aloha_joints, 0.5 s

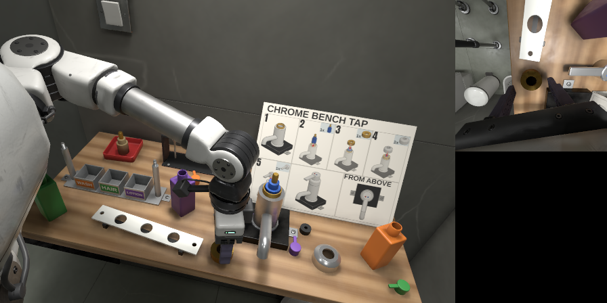R joints -28 104 92 132 81 79 -30, 520 -221 45, 0 0 -100, 96 29 0, 66. Torso joints 549. Base. Camera 169 -269 557, 77 13 -62, 22 -97 8
[-0.486, 1.815, 1.612, 2.304, 1.415, 1.379, -0.522, 0.60, 0.549, 0.000, 0.000, 0.000]

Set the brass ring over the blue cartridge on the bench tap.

[-0.478, 1.800, 1.647, 2.306, 1.451, 1.363, -0.530, 0.60, 0.549, 0.000, 0.000, 0.000]
